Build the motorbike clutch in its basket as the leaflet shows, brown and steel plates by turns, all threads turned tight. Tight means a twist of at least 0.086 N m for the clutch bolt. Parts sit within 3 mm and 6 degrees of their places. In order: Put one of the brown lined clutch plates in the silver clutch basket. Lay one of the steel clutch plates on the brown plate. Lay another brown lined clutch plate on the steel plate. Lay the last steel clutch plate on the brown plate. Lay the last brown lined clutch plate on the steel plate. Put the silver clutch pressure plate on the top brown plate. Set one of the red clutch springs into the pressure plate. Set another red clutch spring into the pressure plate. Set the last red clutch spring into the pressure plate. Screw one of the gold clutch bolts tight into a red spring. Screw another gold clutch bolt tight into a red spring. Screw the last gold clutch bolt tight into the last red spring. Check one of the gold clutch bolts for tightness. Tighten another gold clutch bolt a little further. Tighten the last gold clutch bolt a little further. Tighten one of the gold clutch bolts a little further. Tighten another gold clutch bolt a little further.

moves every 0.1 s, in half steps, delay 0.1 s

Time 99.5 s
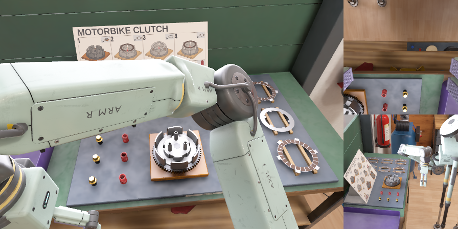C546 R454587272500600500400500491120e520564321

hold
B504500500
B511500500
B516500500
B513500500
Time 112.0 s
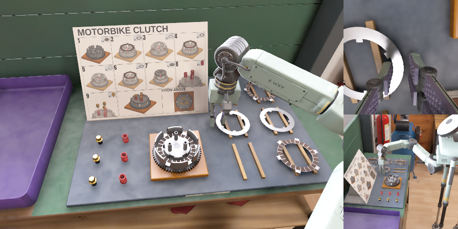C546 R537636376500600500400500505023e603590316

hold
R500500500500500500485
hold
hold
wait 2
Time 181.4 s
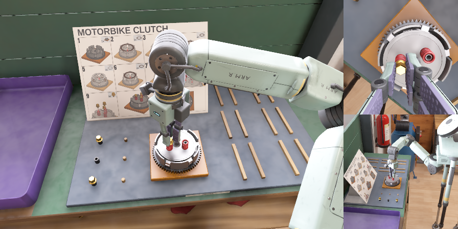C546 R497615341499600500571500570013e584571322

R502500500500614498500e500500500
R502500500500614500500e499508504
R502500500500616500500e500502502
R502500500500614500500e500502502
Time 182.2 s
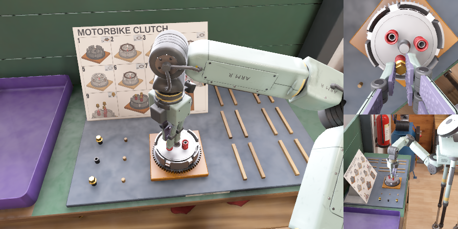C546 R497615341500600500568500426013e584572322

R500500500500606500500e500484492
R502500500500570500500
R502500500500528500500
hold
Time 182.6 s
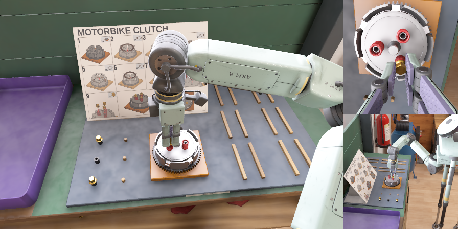C546 R497615341500600500514500401013e584568320

hold
R500500500500470500510
R500500500500438500508
R500500500500408500500e494546527
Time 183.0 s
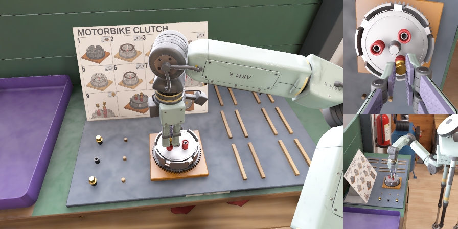C546 R497615341500600500526500404015e584569320

R500500500500396500500
R500500500500388498500
R500500500500388498500e493524515
R500500500500388500500e494518511
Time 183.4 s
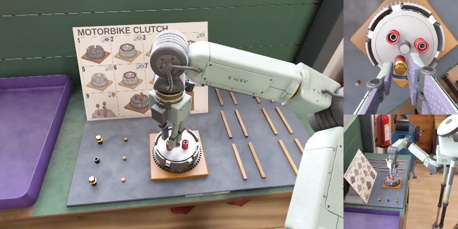C546 R497615341500600500584500446022e583578326

R500500500500384500500e500504502
R500500500500386500500e500504502
R500500500500388500500e500496498
R500500500500386500500e500496498
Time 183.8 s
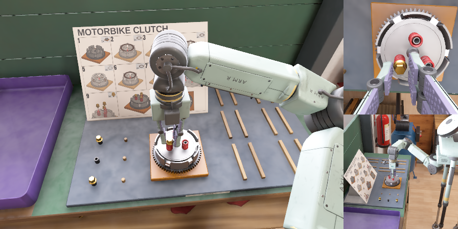C546 R497615341500600500597500523022e583580327

R500500500500388500500e500500500
R500500500500386500500e500496498
R500500500500386500500e499506504
R500500500500388500500e502502500
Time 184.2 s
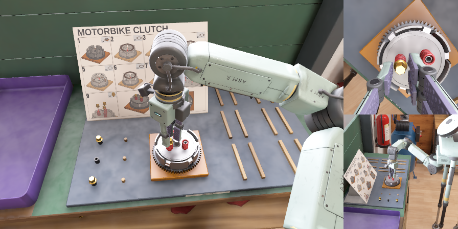C546 R497615341500600500551500586022e583580327

R500500500500386500500e500504502
R500500500500386500500e500498498
R500500500500386500500e500496498
R500500500500388500500e500500500
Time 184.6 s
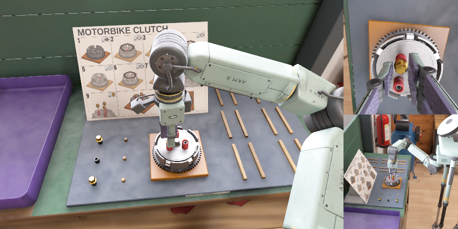C546 R497615341500600500473500596022e583580327

R500500500500386500500e502496498
R500500500500386500500e500500500
R500500500500386500500e500496498
R500500500500384500500e499508504
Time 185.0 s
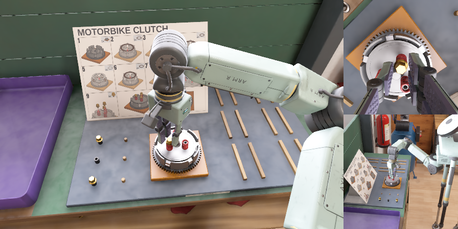C546 R497615341500600500412500548022e583580327

R500500500500386500500e500504502
R500500500500386500500e500498498
R500500500500386500500e498498500
R500500500500388500500e500494498
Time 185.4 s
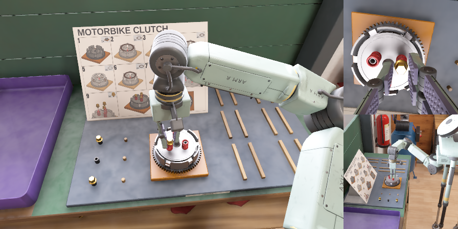C546 R497615341500600500405500470022e583580327

R500500500500394500500e500504502
R500500500500432500500
R500500500500470500500
hold
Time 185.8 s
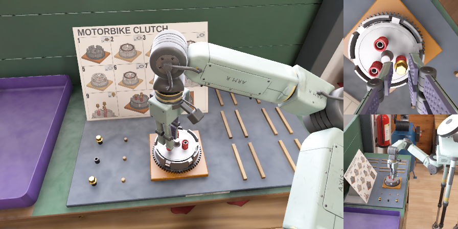C546 R497615341500600500438500421022e582581327

hold
R500500500500532500488
R500500500500564500500
R500500500500590500500
